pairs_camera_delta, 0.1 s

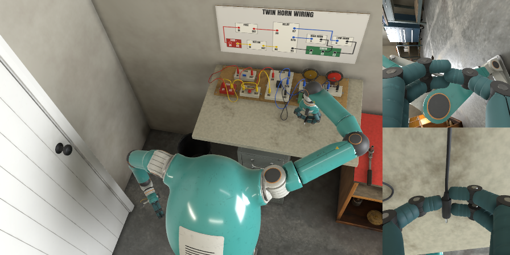R 550 -38 1682, 16 52 84, 89 30 -35, 7, tips 0 -13 129, 12 10 131, -12 12 129. L -166 510 1996, 46 86 -22, -6 27 96, 0, tips 0 6 129, 12 -3 130, -12 -3 130. Base. Camera 2340, -16 -56 -82

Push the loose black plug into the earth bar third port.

R: position x=+4 y=-16 z=-21 rotation rx=+9.5 ry=-3.2 rz=-3.4 grip=-7 thumb thumb_x=+0 thumb_y=+6 thumb_z=-3 index index_x=+0 index_y=-5 index_z=-2 middle middle_x=+0 middle_y=-5 middle_z=-3 | L: position x=+0 y=+0 z=+0 index index_x=+0 index_y=+0 index_z=+0 middle middle_x=+0 middle_y=+0 middle_z=+0 | base forward=+0 left=+0 turn_left=+0.0
